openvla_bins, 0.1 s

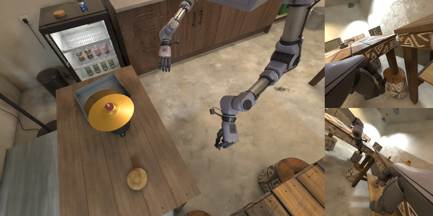R 37 -263 999, 4 83 56, -7 56 -83, 48, tips 15 15 124, 23 78 125, 5 78 125, -14 79 122, -35 79 110. L 282 190 758, -21 73 64, -17 -68 72, 0, tips 13 -32 125, 21 -49 125, 5 -45 63, -12 -43 56, -28 -40 51. Base. Camera 1448, -7 -59 -81

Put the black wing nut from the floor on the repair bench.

128 128 128 128 128 128 128 128 128 128 128 128 128 128 128 128 128 128 128 128 128 128 114 123 116 128 129 130 0 128 128 128 128 128 128 128 128 128 128 128 128 128 128 128 128 128 128
